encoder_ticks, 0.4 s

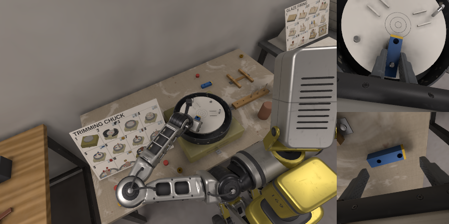R joints 117 77 -126 89 -83 95 8, 358 -485 49, -26 -2 -97, 3 -100 1, 99. L joints 133 71 -122 136 -75 51 2, 362 152 164, 31 -50 -81, -86 -52 0, 23. Torso joints 237. Base. Camera -42 385 895, 57 -16 -80, -42 -90 -12
3380,2927,613,3064,1107,3132,2141,99,3564,2856,661,3591,1190,2632,2072,23,237,0,0,2048

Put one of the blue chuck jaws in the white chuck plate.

3380,2927,613,3064,1107,3133,2141,99,3563,2856,660,3592,1187,2631,2073,40,236,0,0,2048
